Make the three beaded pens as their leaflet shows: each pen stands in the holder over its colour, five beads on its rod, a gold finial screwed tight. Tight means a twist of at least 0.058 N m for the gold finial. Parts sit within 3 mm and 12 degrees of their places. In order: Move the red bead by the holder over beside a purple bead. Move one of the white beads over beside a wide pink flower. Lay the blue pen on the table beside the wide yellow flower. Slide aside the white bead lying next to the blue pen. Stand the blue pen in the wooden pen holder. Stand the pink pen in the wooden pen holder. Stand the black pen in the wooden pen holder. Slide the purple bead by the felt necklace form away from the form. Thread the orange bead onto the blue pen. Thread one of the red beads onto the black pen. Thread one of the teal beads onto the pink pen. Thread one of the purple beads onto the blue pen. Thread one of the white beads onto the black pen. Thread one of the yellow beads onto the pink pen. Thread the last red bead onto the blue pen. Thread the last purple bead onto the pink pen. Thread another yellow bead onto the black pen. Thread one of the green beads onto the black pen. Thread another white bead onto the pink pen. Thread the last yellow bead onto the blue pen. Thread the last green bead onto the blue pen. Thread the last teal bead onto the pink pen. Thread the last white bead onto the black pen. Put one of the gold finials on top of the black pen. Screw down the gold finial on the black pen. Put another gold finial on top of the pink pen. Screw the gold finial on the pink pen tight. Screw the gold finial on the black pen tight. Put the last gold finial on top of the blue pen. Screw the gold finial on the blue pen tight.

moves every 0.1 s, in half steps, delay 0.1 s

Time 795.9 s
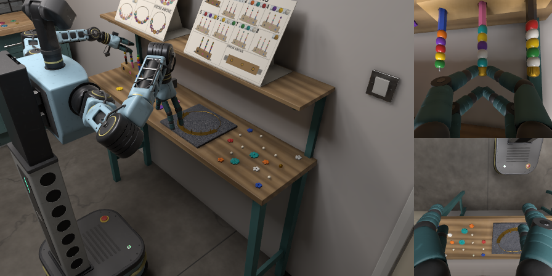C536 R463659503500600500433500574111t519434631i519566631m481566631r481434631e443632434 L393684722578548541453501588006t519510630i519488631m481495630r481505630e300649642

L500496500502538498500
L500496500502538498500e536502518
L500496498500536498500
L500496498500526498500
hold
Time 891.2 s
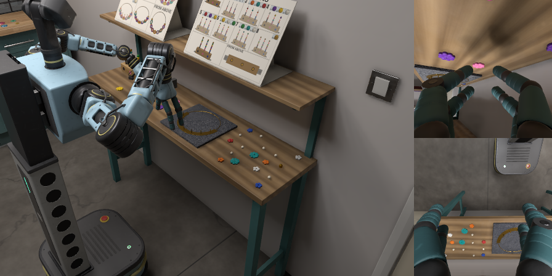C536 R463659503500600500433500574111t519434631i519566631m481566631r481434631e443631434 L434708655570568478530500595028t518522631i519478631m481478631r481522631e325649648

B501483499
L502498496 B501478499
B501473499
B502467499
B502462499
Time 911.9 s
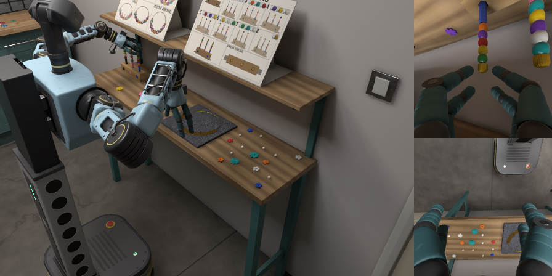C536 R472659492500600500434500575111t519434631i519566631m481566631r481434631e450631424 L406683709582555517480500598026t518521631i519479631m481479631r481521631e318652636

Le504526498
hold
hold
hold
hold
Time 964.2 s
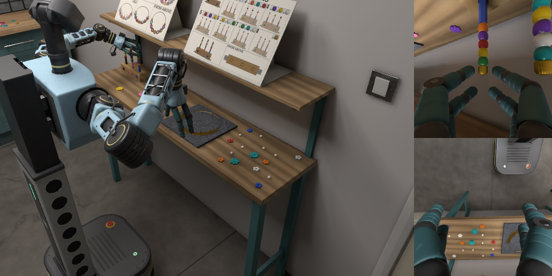C536 R472659492500600500434500575111t519434631i519566631m481566631r481434631e450631424 L406684708588547509490500599025t518520630i519480631m481482630r481518630e320654637

hold
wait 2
L496500498500466502500
L490504495500434502500
L489502491500418500500
L493496485502424496500
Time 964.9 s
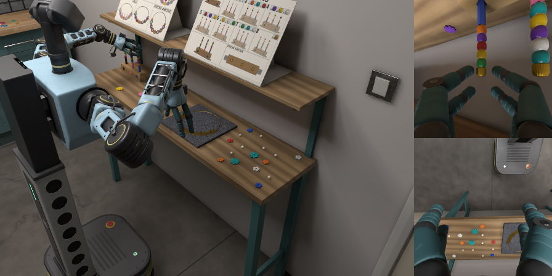C536 R472659492499600500434500575111t519434631i519566631m481566631r481434631e450631424 L406685709584549522475500597026t518521631i519479631m481480631r481520631e315653635

L501492486503436494500m500499500
L507492489503442494500
L507496493500434498500
L506494497502418498500
L504490502504404496500e563514531
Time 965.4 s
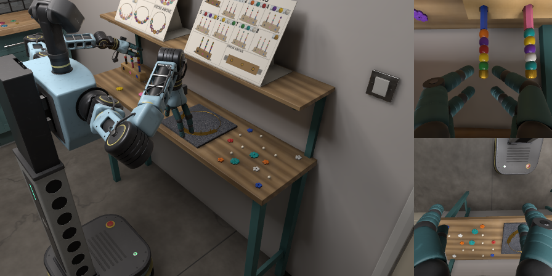C536 R472659492500600500434500575111t519434631i519566631m481566631r481434631e451631424 L405686708561550562429500570026t518521631i519479631m481479631r481520631e309650632

L505486507506394497500e598520540
L505484507506398497500t500494500i500505500m500504500r500495500e615534538
L502490502504426498500e592536525
L498496498502458500500t500494500i500505500m500504500
L494500497t500494500i500505500m500504500r500495500
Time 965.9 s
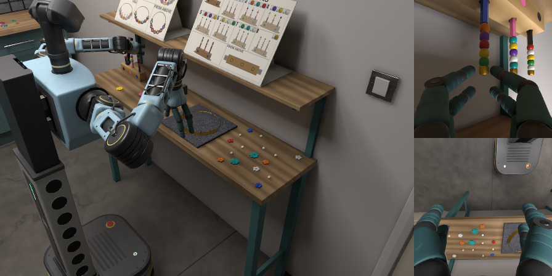C536 R473660492500600500434500575111t519434631i519566631m481566631r481434631e450631424 L406684709514547587401500516017t518516631i519483631m481482631r481517631e325655638

L494500497500492500500t500495500i500505500m500504500r500495500
Li500505500m500504500
L498500500500504500500t500500499i500500499m500504500r500496500
L498500500500532500500i500500499m500504500
L494502497500562500500t500497499i500504499m500501500
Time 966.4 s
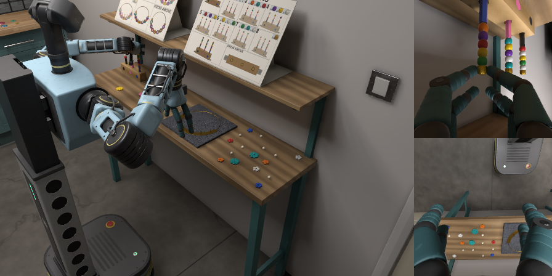C536 R472659492500600500434500575111t519434631i519566631m481566631r481434631e450631424 L405684709511547588401500512011t518512631i519485631m481487631r481511631e325655638

L492500497500584500500t500493498i500509497m500504498r500495497
L492498497500592500500t500490497i500514495m500508496r500491495
L494498497500586500500t500491496i500515494m500510495r500490495
L496496500500576498500
L496496500500568498500m500506498
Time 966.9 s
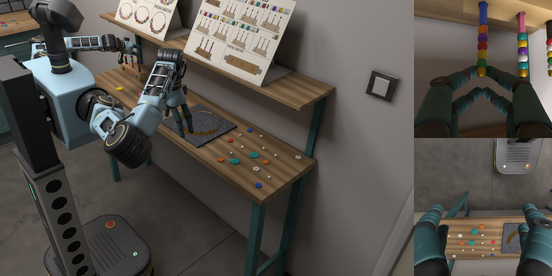C536 R472659492500600500434500575111t519434631i519566631m481566631r481434631e450631424 L405685709551548571419499559006t518509631i519488631m481492628r481505628e311651633

L494494501500564496500i500513495
L492494503500562496500i500512495
L493492505502562496500
L498492504502570496500
L500490502502580496500
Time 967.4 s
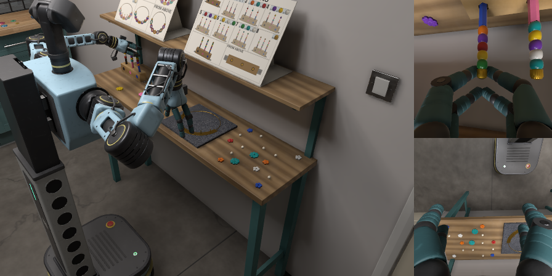C536 R472659492500600500434500575111t519434631i519566631m481566631r481434631e450631424 L406685709577549541453500588005t518509630i519488631m481493629r481505628e309651632

L498490500501566494500
L498490496501540494500t500495499i500511496m500505498r500495498
Lt500499500i500503499m500502499r500498499
L492492495t500501500i500498500m500499500r500501500
Lt500504500i500494501m500497500r500503500
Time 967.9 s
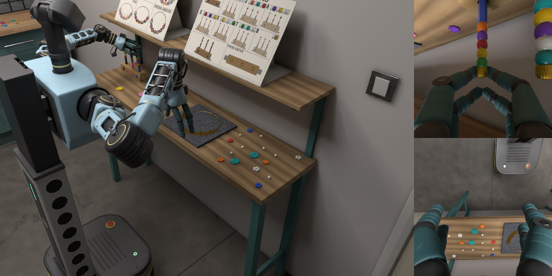C536 R473659492499600500434500575111t519434631i519566631m481566631r481434631e450631424 L407684709588547509489501599001t518507630i519490630m481493629r481505628e320655636

Lt500505499i500493500m500495500r500505500
Lt500511500i500490500m500491501r500511501
Lt500511500i500491499m500491501r500511502
Lt500507501i500496500m500492502r500509502
Lr500506502
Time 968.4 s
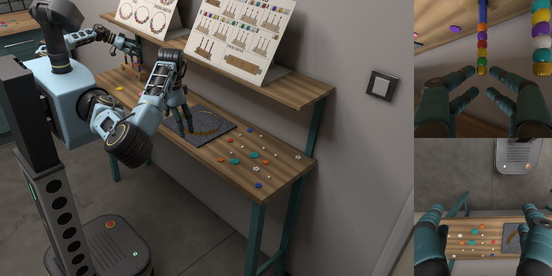C536 R472659492500600500434500575111t519434631i519566631m481566631r481434631e450631424 L406684709588547509489501599024t518519630i519479631m481485630r481515629e320655637

Li500501500
hold
Lm500499500
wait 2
L494500495500468502500
L487502493500434504500
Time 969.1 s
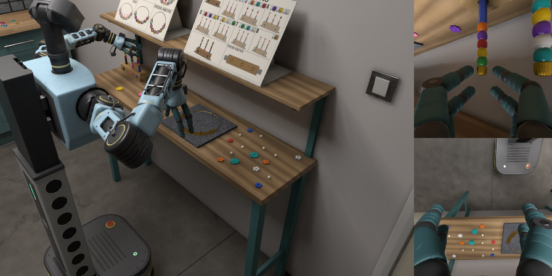C536 R472659492500600500434500575111t519434631i519566631m481566631r481434631e450631424 L406684709588547509489501599027t518521631i519479631m481480631r481520631e320655637

L485500486502418502500
L490494483502426498500
L500492484503438494500
L507494489503442494500
L507496493500434498500
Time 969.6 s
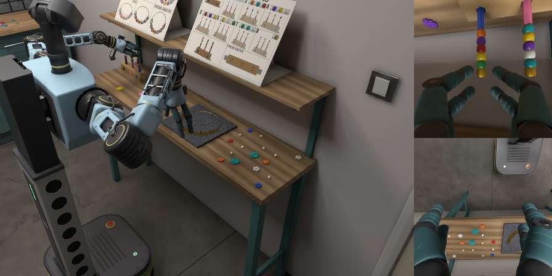C536 R472659492500600500434500575111t519434631i519566631m481566631r481434631e451631424 L404685708571549550442500582027t518521631i519479631m481479631r481520631e306649631

L506494497502418498500
L504490502504402496500e561516530
L503486506506388497500
L503484506506396497500t500496500i500504500m500505500r500495500
L502490502504426498500
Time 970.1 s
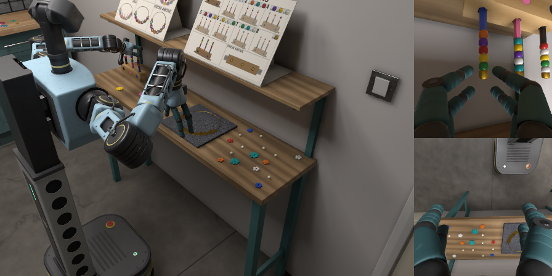C536 R472659492500600500434500575111t519434631i519566631m481566631r481434631e451631424 L404685708536549579409500542027t518521631i519479631m481479631r481520631e314652635

Lt500496500i500504500m500505500r500494500
Lt500496500i500504500m500505500r500494500
Lt500496500i500504500m500505500r500495500
Lt500496500i500504500m500505500r500495500
Lt500496500i500504500m500504500r500497500
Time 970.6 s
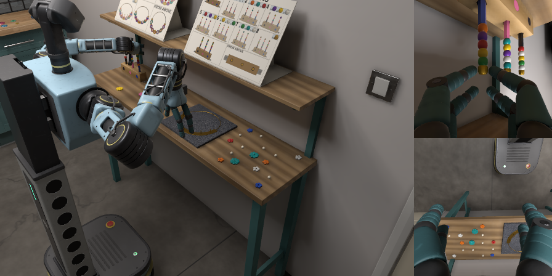C536 R472659492500600500434500575111t519434631i519566631m481566631r481434631e450631424 L404684709510547588401500511015t518515631i519484631m481486631r481513631e325654638

Lt500496500i500504500
L500500498500510500500t500499499i500503499m500503499r500497498
L498500498500538500500t500496498i500508497m500507497r500492497
L498500498500568500500t500493496i500513494m500511494r500488494
L496500500500586500500m500510495
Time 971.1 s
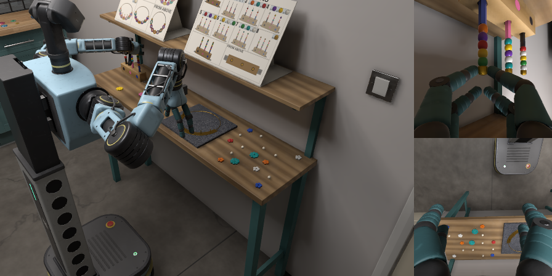C536 R472659492499600500434500575111t519434631i519566631m481566631r481434631e450631424 L405684709515547587401500517010t518513631i519487631m481492630r481508630e323654638

L496500500500592500500t500492497i500512495r500491496
L496500500500584498500
L496498502500576498500
L496496504500570498500
L495496508502564496500
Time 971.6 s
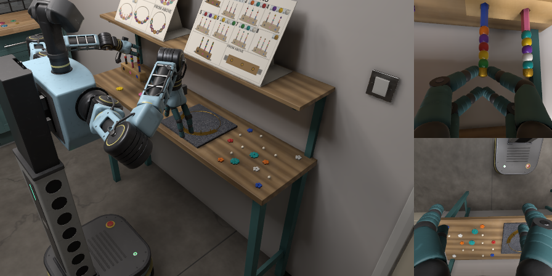C536 R472659492500600500434500575111t519434631i519566631m481566631r481434631e451631424 L406685708563549560431500572008t518512630i519488630m481494629r481505629e308649632

L495494508502560496500
L497494508502562496500
L501494506500574496500
L504492502501578494500
L504492498501558494500
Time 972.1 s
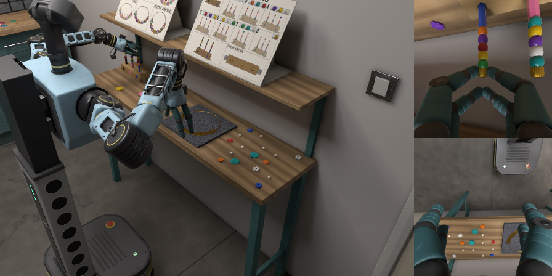C536 R472659492500600500434500575111t519434631i519566631m481566631r481434631e450631424 L405685709583549526470500595008t518512630i519487630m481494629r481505629e315653635

L502492496503532494500t500495499i500508497m500505498r500494498
Lt500499500i500502500m500501500r500499500
Lt500501500i500498500m500498500r500502500
Lt500503500i500497500m500497500r500504500
Lt500507500i500494500m500492500r500509500
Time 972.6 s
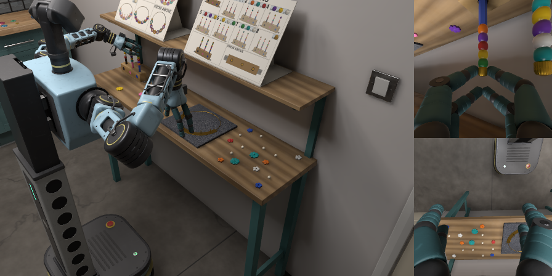C536 R472659492500600500434500575111t519434631i519566631m481566631r481434631e450631424 L406684708588547509490500599011t518513631i519486631m481492630r481506630e320654637

Lt500509500i500493500m500490501r500512501
Lt500505500i500495500m500491501
Lm500493501r500507501
hold
hold
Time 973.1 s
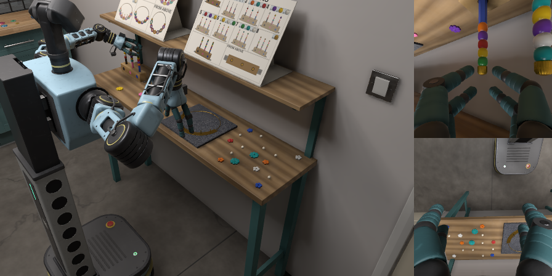C536 R472659492500600500434500575111t519434631i519566631m481566631r481434631e450631424 L406684709588547509490500599026t518521631i519479631m481482630r481518631e320654637

L496502496500468502500
L493504493498434504500r500501500
L491500489500418502500
L493494485500424496500
L501490486503436494500
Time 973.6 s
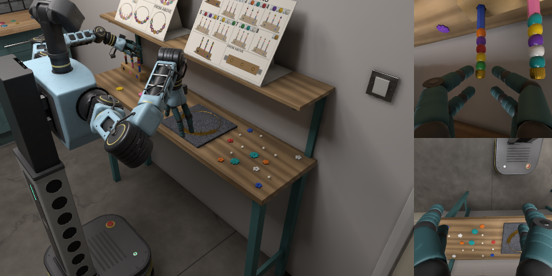C536 R472659492500600500434500575111t519434631i519566631m481566631r481434631e450631424 L405685709578550537457500590026t518520631i519479631m481480631r481521631e309650632

L507494489503440494500
L509496493502432498500
L506494497502416498500
L504490502504400496500
L505486507506388497500e606530541
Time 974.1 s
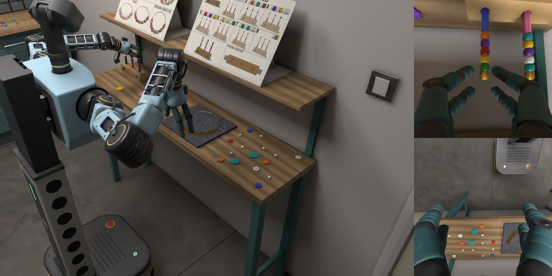C536 R472659492500600500434500575111t519434631i519566631m481566631r481434631e451631424 L405686708556550566424500565026t518520631i519479631m481479631r481521631e309650632

L503486506506398497500t500496500i500505500m500504500r500495500e619534538
L502490502504430498500e590526525
Lt500496500i500505500m500504500e549518511
Lt500496500i500505500m500504500r500495500
Lt500496500i500505500m500504500r500495500
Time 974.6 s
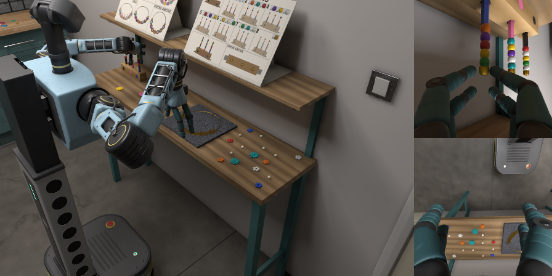C536 R473660492499600500434500575111t519434631i519566631m481566631r481434631e451632424 L406684709512547587401500513018t518517631i519483631m481483631r481517631e326655638

Lt500496500i500505500m500504500r500495500
L498502500500498500500t500498500i500502500m500504500r500496500
Lt500501500i500500499m500504500
Lt500497499i500506498m500503499r500496499
Lt500494498i500511496m500507497r500492497
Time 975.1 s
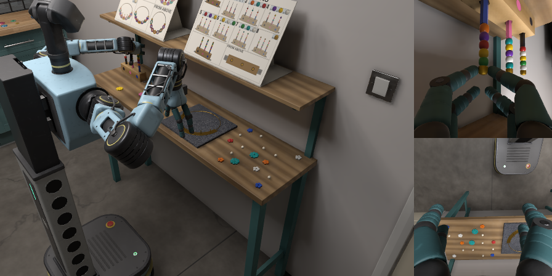C536 R472659492500600500434500575111t519434631i519566631m481566631r481434631e450631424 L405684709510547588401500511012t518514631i519486631m481489631r481510631e327656638

Lt500491496i500514494m500510495r500489494
Li500513495
L498498498500514500500t500491497i500513495
L496500498500542500500r500494497
L494500497500570500500
